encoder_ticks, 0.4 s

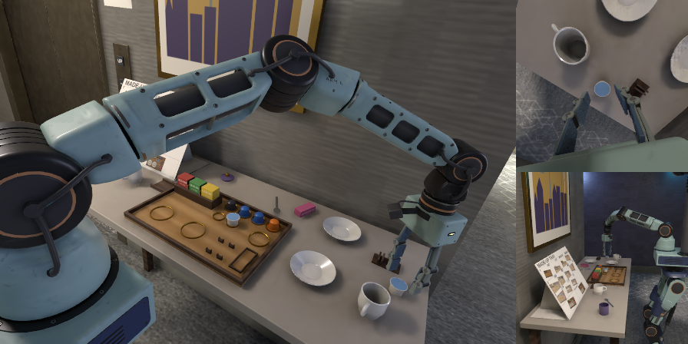R joints 17 69 -50 63 50 68 -24, 521 -414 60, 0 -1 -100, 64 77 -1, 58. Torso joints 411. Base. Camera -70 -339 521, 77 43 -46, 53 -84 10
2241,2838,1482,2761,2618,2818,1773,58,411,0,0,2048

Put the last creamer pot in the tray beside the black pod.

2243,2859,1496,2763,2625,2792,1772,58,411,0,0,2048
